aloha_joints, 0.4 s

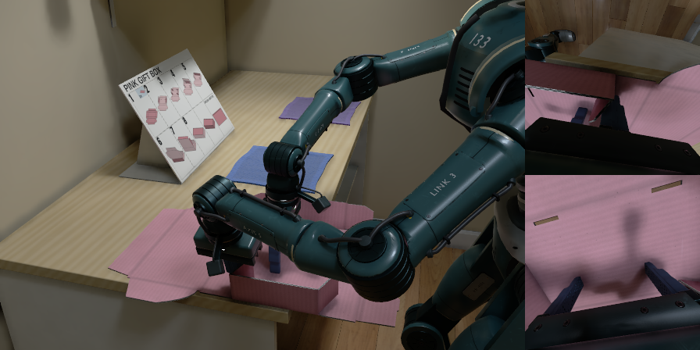R joints 73 -6 -102 63 -101 73 -105, 442 94 815, 0 0 -100, 3 100 0, 110. L joints 47 39 -53 79 73 -82 113, 504 214 828, -3 -30 -95, 100 -9 0, 0. Torso joints 429. Base. Camera 221 987 1441, 25 -86 -44, -96 -27 -2
[0.818, 0.673, -0.931, 1.374, 1.281, -1.439, 1.972, 0.00, 1.277, -0.112, -1.789, 1.108, -1.759, 1.281, -1.832, 1.00, 0.429, 0.000, 0.000, 0.000]

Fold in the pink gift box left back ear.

[0.887, 0.603, -0.929, 1.225, 1.281, -1.461, 1.903, 0.00, 1.271, -0.107, -1.790, 1.106, -1.765, 1.267, -1.834, 1.00, 0.429, 0.000, 0.000, 0.000]
